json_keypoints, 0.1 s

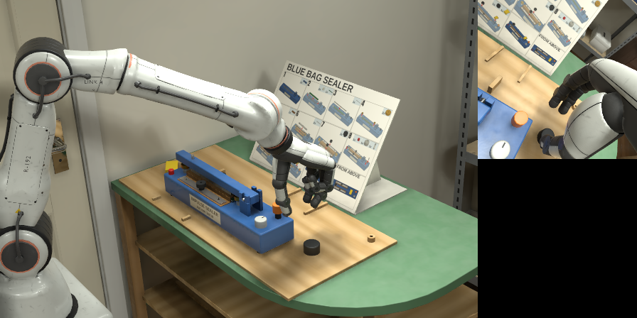R 630 -177 124, -2 2 -100, 100 1 -2, 50, tips 21 31 177, 34 102 178, 9 102 178, -14 57 94, -31 56 84. Base. Camera -321 -1293 960, 52 73 -44, 80 -60 -5
{"arm": {"points": [632.7, -179.7, 243.9, 595.2, -177.8, 124.7, 665.3, -176.9, 123.3], "thumb": [21.1, 30.7, 176.6], "index": [33.9, 102.0, 177.8], "middle": [9.2, 102.1, 178.2], "ring": [-14.1, 57.2, 94.0], "little": [-30.6, 55.7, 84.2]}, "base": [0.0, 0.0, 0.000]}

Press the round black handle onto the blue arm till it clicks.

{"arm": {"points": [636.3, -206.2, 204.9, 600.0, -206.1, 85.2, 670.3, -205.2, 84.6], "thumb": [21.1, 30.4, 176.6], "index": [33.5, 102.0, 177.7], "ring": [-14.2, 57.4, 93.7], "little": [-29.8, 55.6, 83.8]}, "base": [-0.1, -0.2, 0.000]}
